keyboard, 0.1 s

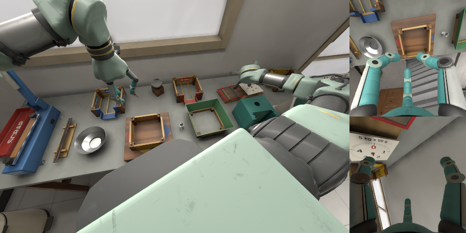R 449 505 661, 40 54 74, -41 -62 67, 142, tips 0 -82 147, 71 41 147, -71 41 147. L -187 329 314, 0 100 0, 86 0 52, 40, tips 0 30 147, 23 -13 147, -23 -14 147. Base. Camera 632, 0 84 55, 100 0 0

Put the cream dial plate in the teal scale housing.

R> d7 f2 s2 k2 e4 j1 L> x11 thumb 0 -2 0 index -1 1 0 middle 1 1 0
